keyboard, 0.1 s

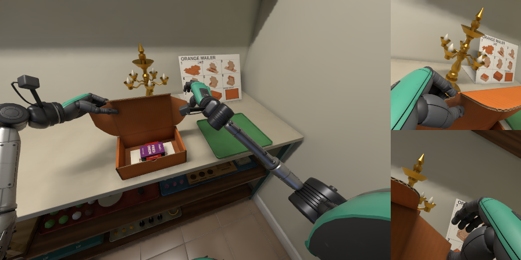R -22 267 513, -43 63 65, -6 -74 67, 42, tips 11 19 124, 21 77 125, 4 76 125, -12 77 121, -28 79 109. L -272 276 410, 82 49 28, 26 11 -96, 0, tips 15 -41 124, 20 -54 125, 1 -50 125, -13 -48 122, -27 -49 109. Base. Head -19 33. Camera 1288, 3 65 76, 100 -5 0

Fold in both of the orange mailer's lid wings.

R> a4 s9 thumb 1 0 0
